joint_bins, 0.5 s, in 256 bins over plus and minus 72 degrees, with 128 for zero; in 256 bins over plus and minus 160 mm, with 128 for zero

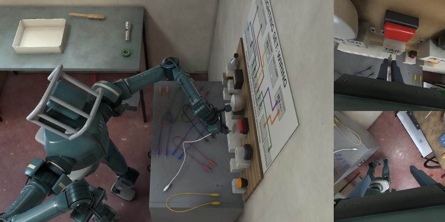R joints 160 49 -118 100 -42 110 -131, 322 -251 1340, 0 0 -100, 0 -100 0, 110. L joints 100 58 -87 98 65 -86 66, 573 355 1148, 52 25 -81, 44 -90 1, 11. Torso joints 452. Base. Camera 671 -365 2421, -26 46 -85, 88 47 -1

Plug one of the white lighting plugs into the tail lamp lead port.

127 127 128 127 128 128 128 255 126 124 128 115 128 132 121 0 128 128 128 128
